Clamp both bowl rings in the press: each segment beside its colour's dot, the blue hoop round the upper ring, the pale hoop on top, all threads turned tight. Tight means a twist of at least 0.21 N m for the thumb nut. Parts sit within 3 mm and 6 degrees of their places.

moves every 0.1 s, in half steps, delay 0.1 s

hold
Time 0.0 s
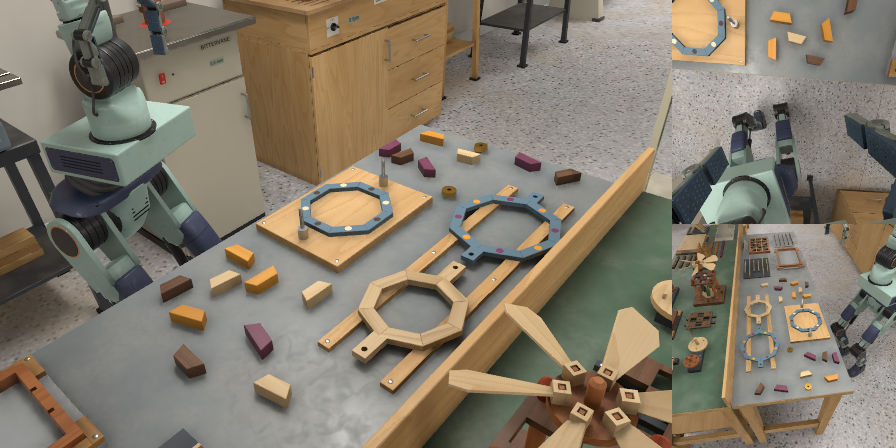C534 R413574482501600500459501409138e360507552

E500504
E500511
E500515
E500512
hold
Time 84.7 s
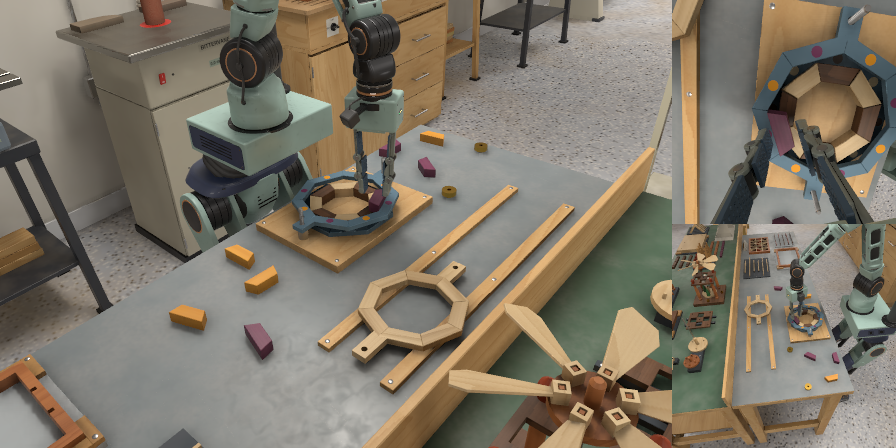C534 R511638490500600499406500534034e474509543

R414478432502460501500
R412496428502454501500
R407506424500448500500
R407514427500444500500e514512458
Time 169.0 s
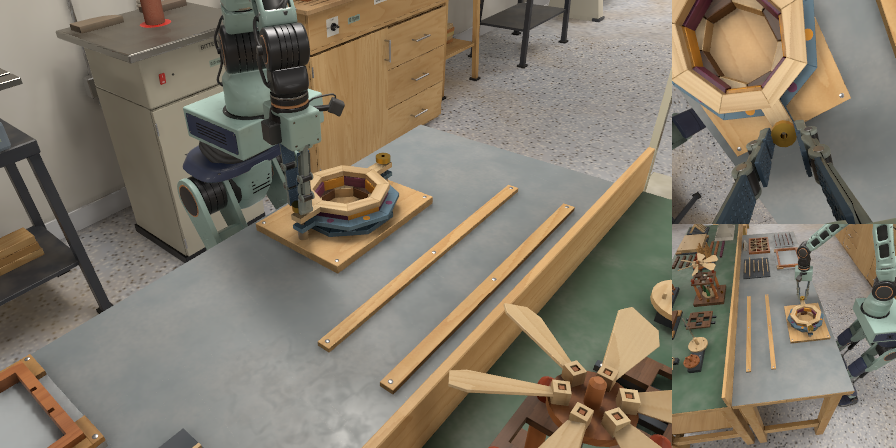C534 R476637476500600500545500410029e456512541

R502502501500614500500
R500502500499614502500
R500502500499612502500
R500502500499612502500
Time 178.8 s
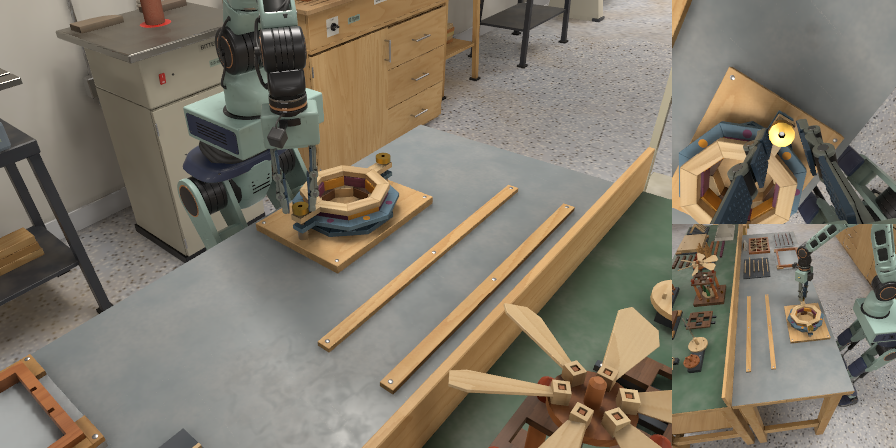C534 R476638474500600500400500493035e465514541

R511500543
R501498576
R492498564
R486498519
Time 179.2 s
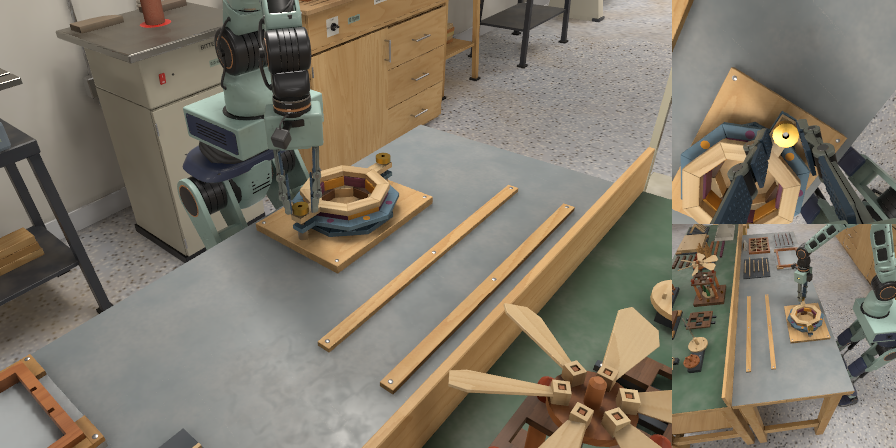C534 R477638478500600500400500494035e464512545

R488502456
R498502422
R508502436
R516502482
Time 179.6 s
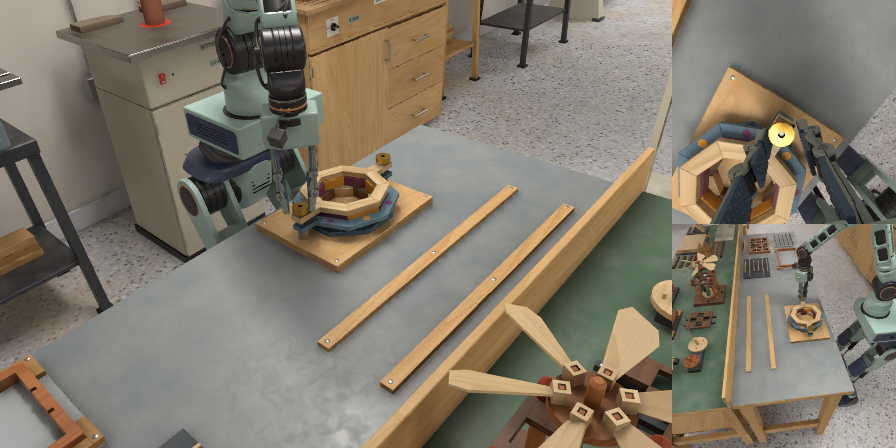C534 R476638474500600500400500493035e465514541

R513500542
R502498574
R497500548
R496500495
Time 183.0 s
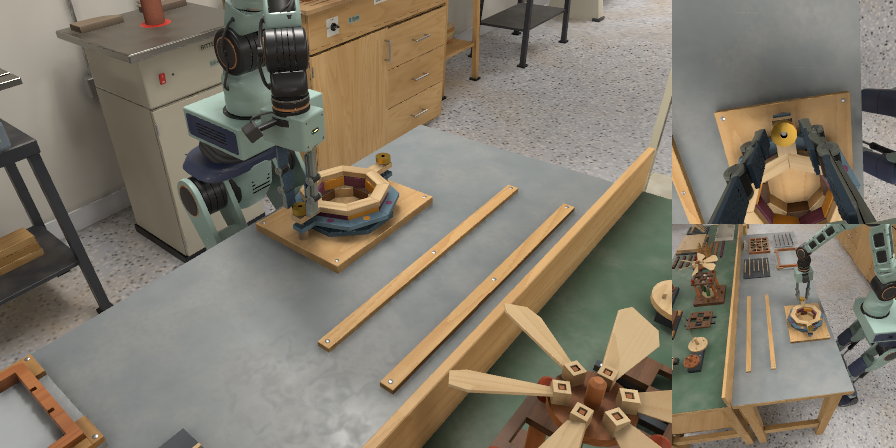C534 R477638476500600500420500561041e469514544

R502464504
R515444516500490500504
R537436537500474500500
R557444557500460500500
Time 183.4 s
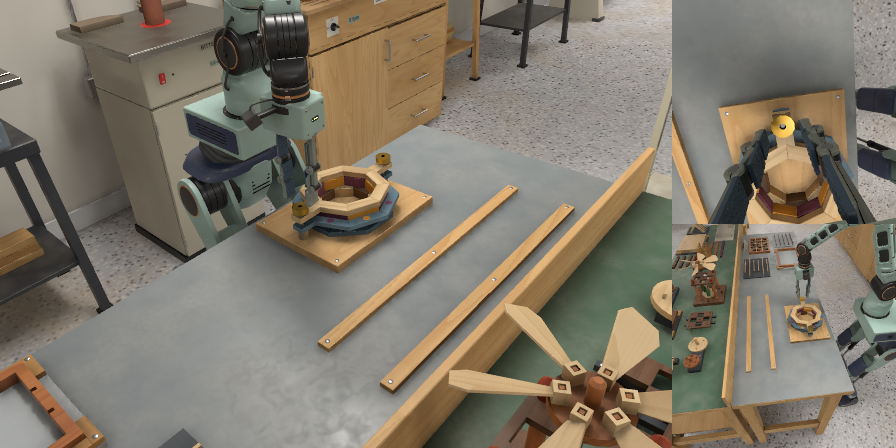C534 R478631478500600500419500558042e466512549

R570470574500448500500
R576496579502440501500
R579512581503436500500
R578522583503434500500
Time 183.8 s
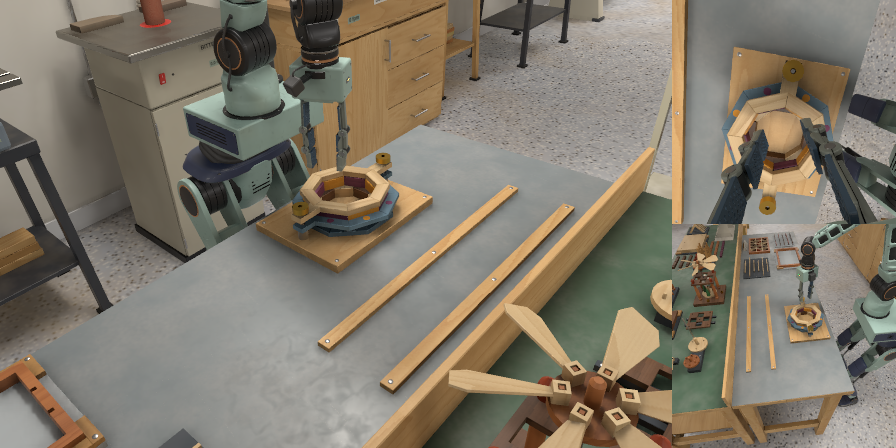C534 R492624492499600499403500526045e460508560

R577526582501436498500
R576528579501442498500
R573528576501450498500
R563526566501462498500
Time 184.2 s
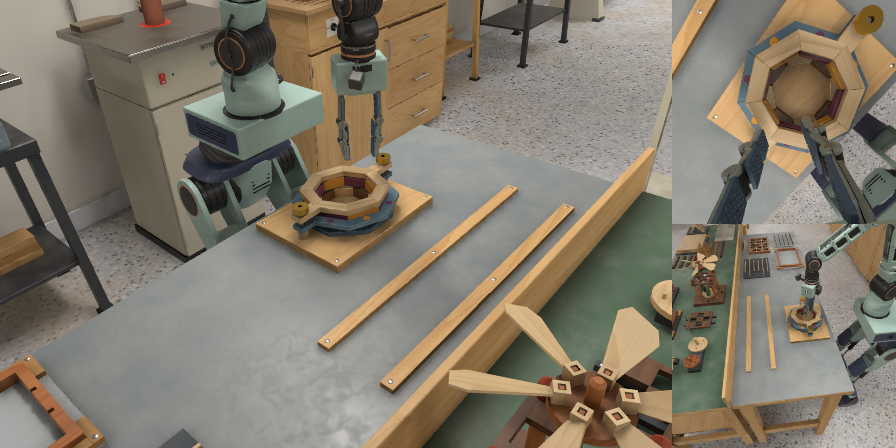C534 R509629510499600500402499479045e461508563

R546522549501476498500
R526516529503488500500
hold
R502500501
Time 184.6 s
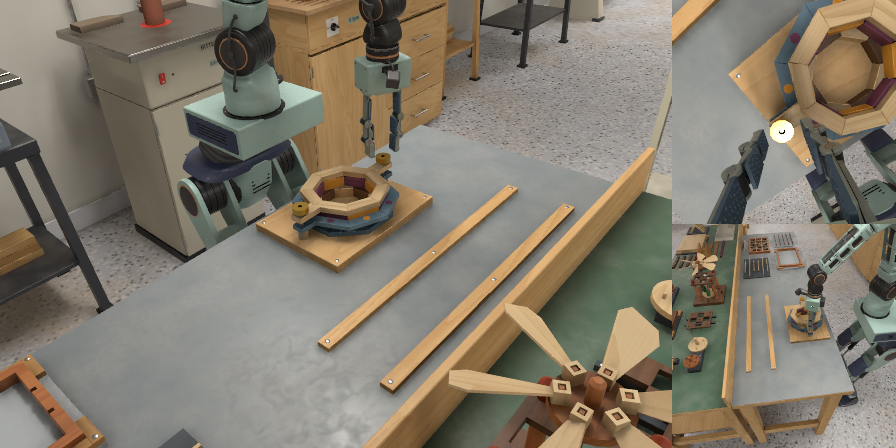C534 R519634521499600500409499459045e466509563

hold
hold
R498510499498500499500
R498518499
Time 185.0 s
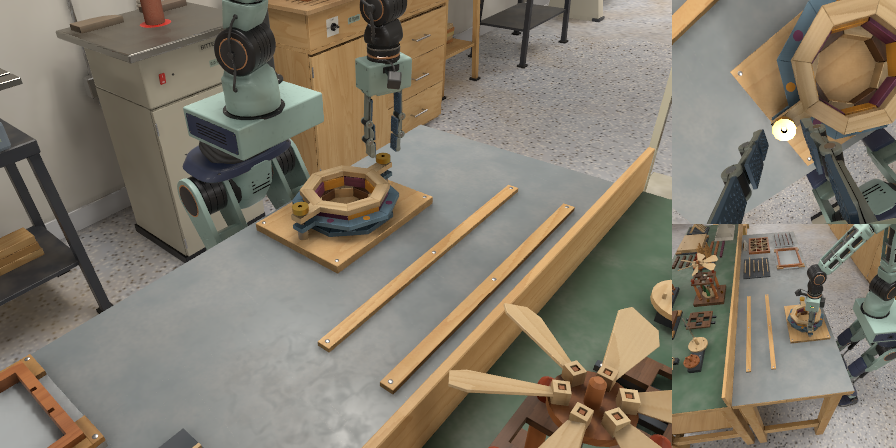C534 R519634521500600500409500459045e466509563

R500520500
R501516498500500500480
R500510500
hold
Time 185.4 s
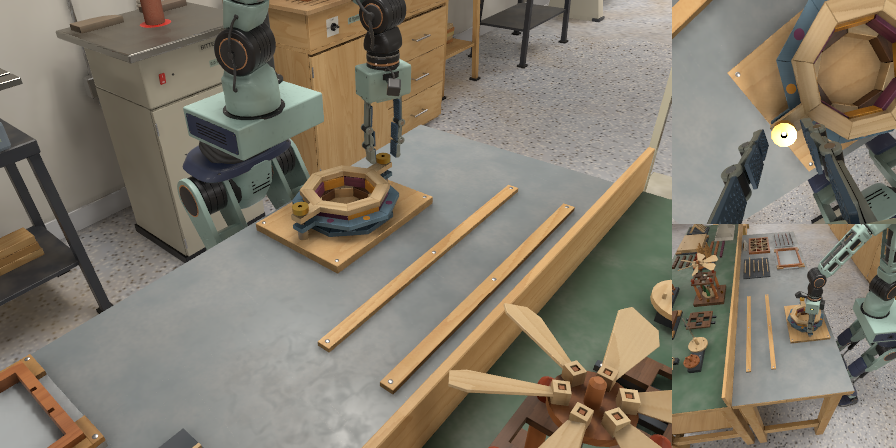C534 R519638521500600500409500459045e468509562

hold
hold
hold
R500498500500506500493
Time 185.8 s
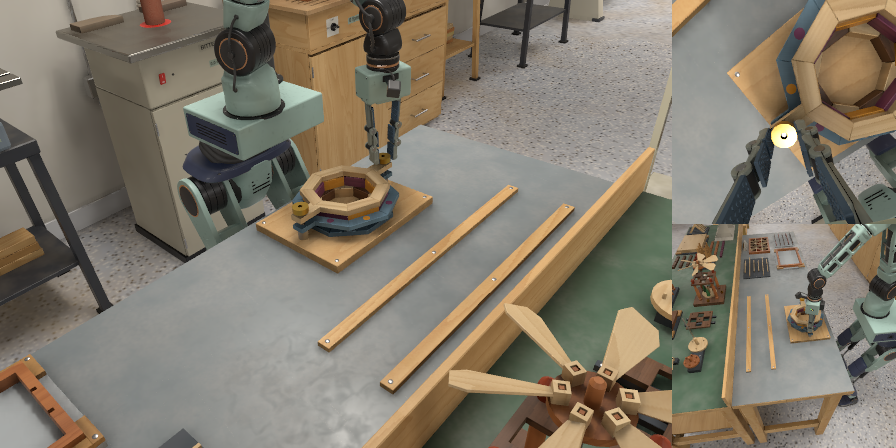C534 R519638521500600500409500459030e468509562

R500498500500536500504
R500498500500562500500
R500498500500548500500
hold
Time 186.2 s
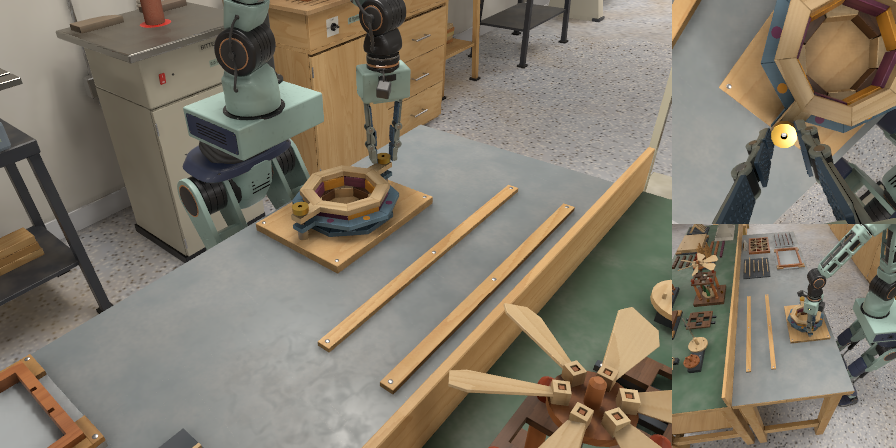C534 R519638521500600500401500485030e469509562

hold
hold
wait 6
R498496499498532499500
R498496499498556499500
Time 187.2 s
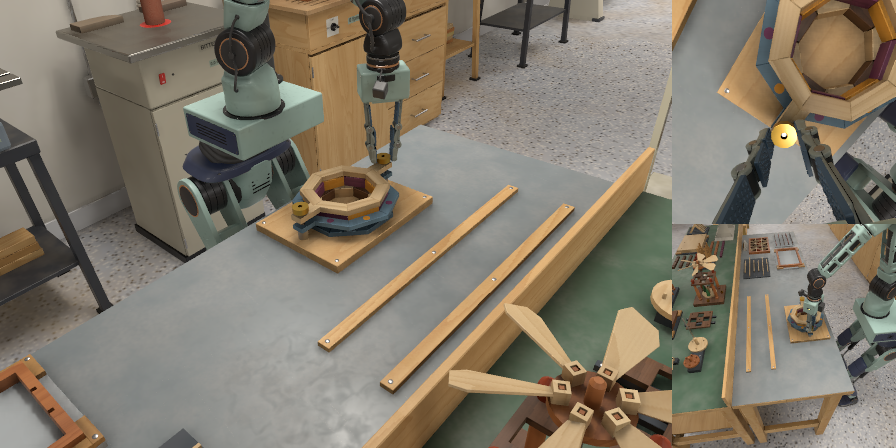C534 R519638521500600500401500489030e469509562

R500496500500544500500
hold
hold
hold
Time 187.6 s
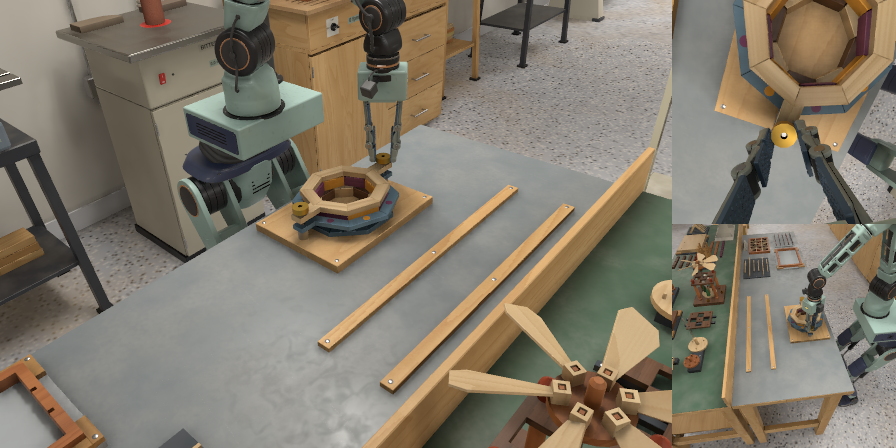C534 R519638521500600500401500515030e469509563

hold
hold
R498496499
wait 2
R498496499498536499500
R498496499498566499500
R500496500500550500500
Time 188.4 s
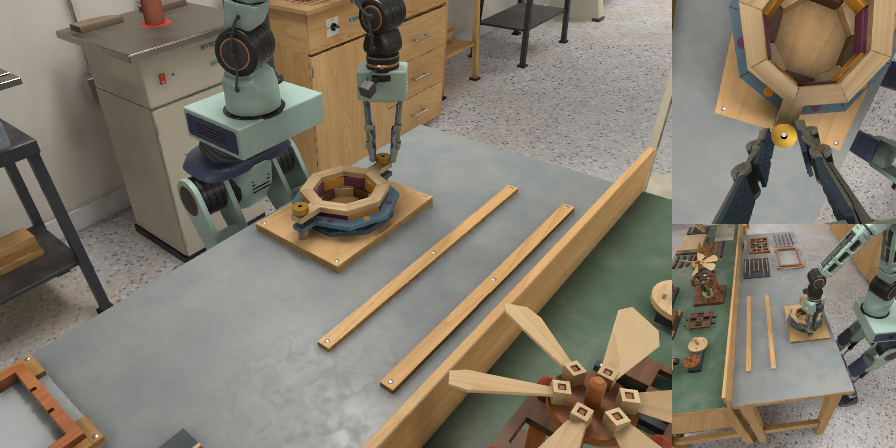C534 R519638521500600500403500525030e469509563

R499496502502520501490
R500498500500504500490
hold
hold
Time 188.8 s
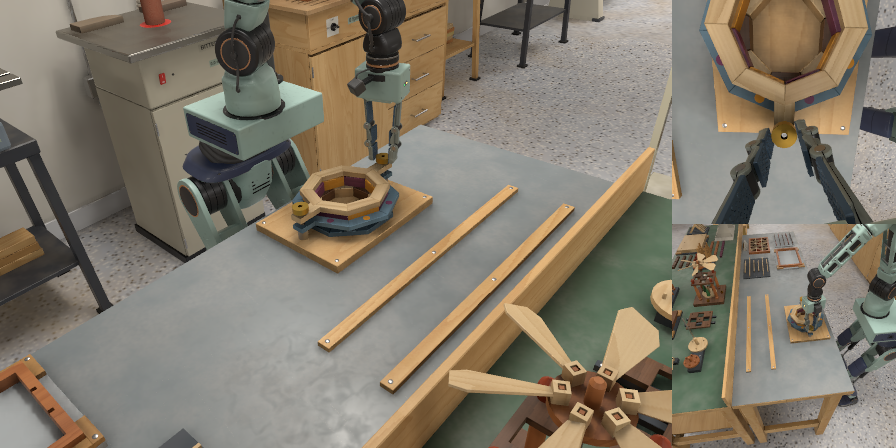C534 R519638521500600500411500545031e469509563

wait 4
R500500500
hold
hold
R500500500500530500500
R500500500500560500500
R500500500500574500500
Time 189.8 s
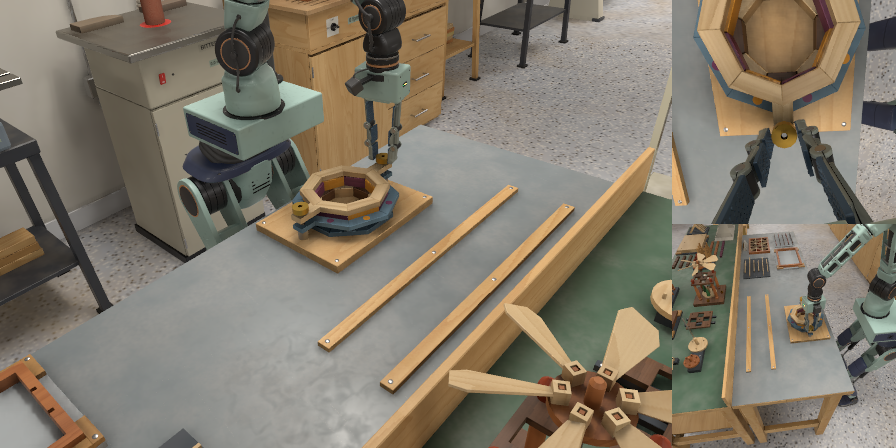C534 R519638521500600500418500557031e469509564

R500500500500570500500
R500500500497542500500
R500500500497514500494
hold
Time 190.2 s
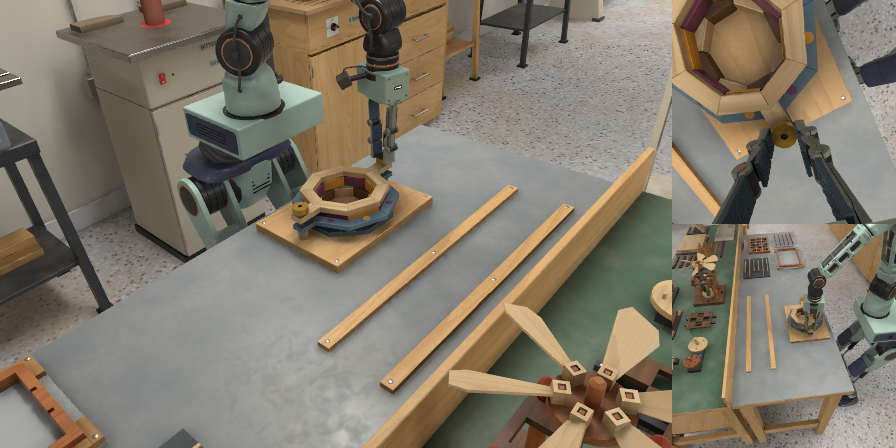C534 R519638521500600499446500584029e470510565

hold
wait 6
R500502500500528500500
R500502500500556500500
R501502498500568500500
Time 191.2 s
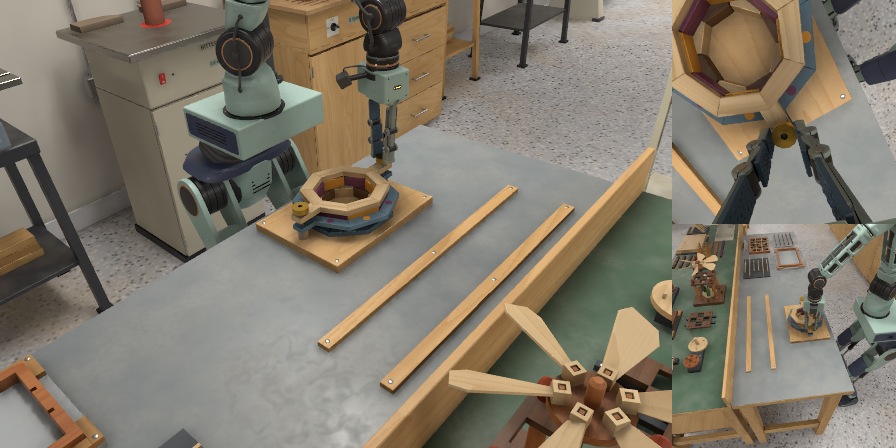C534 R519638521500600499453500588029e470510565

R501500498500564500500
R501500498498542499500
hold
hold
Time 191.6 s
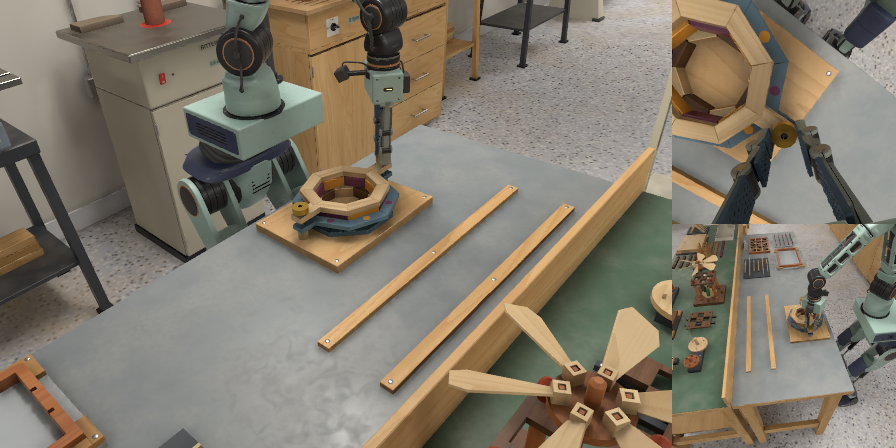C534 R519638521499600500491500600030e471510566

R500500497500504500493
R500500497500504500516
hold
hold
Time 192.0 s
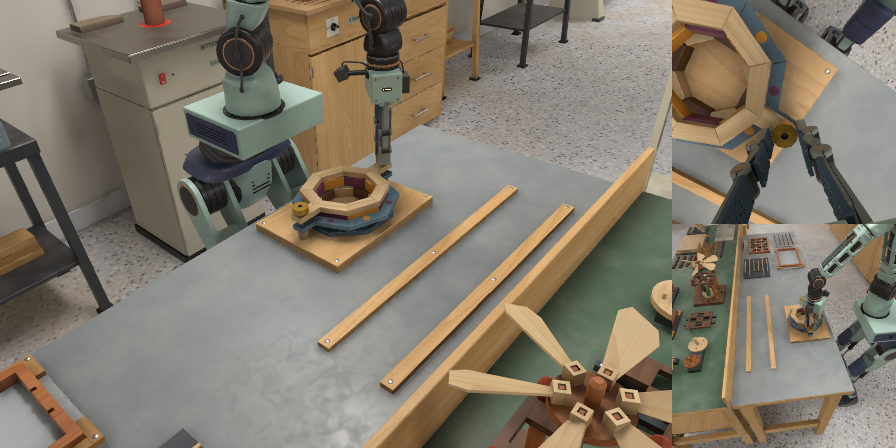C534 R519638521500600500493500600035e471510566

hold
R500496503500500500514
R500474503
R498446503
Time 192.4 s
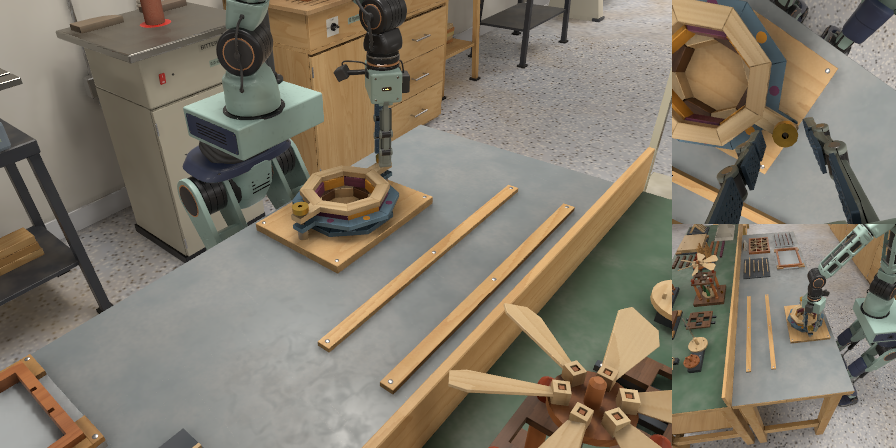C534 R519637521499600500493500600057e471510566

R488418509
R481406519
R481420519
R484444515
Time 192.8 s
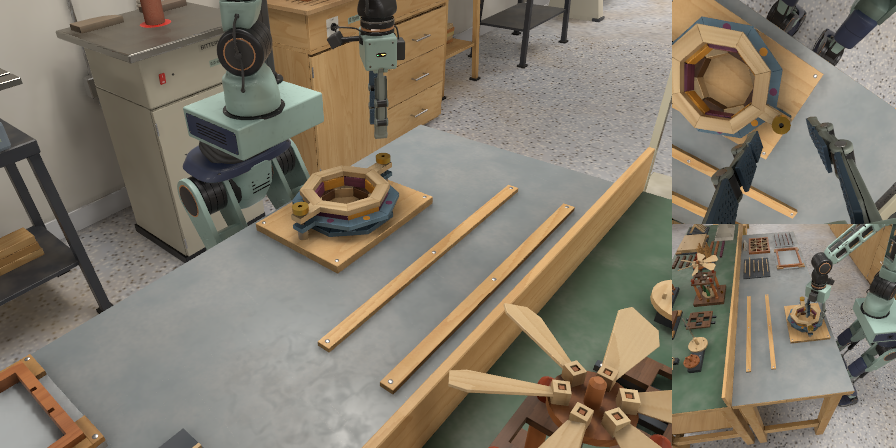C534 R516619524500600499493501600060e457506569

R491474508
hold
R500500500
hold
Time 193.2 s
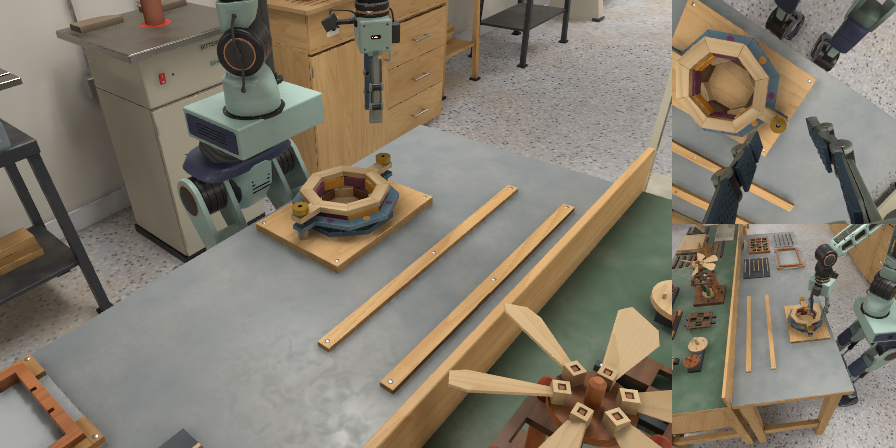C534 R514614525500600500493500600060e449506570

hold
hold
hold
hold
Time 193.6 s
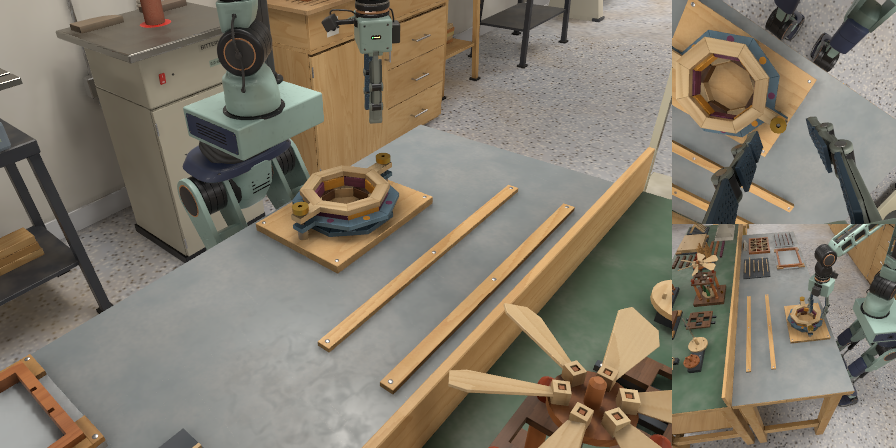C534 R514614525500600500493500600060e450506570

hold
hold
hold
hold
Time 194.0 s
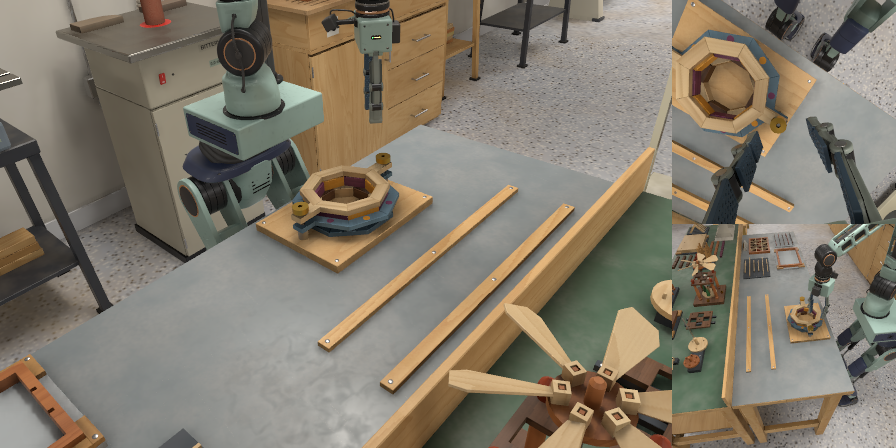C534 R514614525500600500493500600060e450506570

done
